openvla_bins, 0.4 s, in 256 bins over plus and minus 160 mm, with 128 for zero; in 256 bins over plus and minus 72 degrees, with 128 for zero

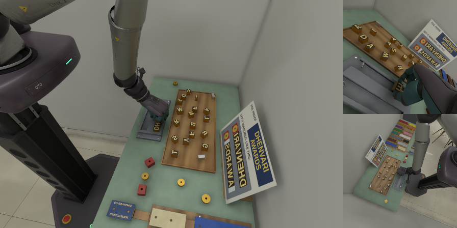R -54 20 749, -6 68 73, 99 16 -7, 11, tips 15 29 125, 16 66 125, 6 45 64, -10 42 58, -22 41 52. Base. Camera 610, 1 -68 -73

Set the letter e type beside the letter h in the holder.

127 130 130 128 127 129 0 128 128 128 128 128 128 128 128 128 128 128 128 128 128 128 128 128 128
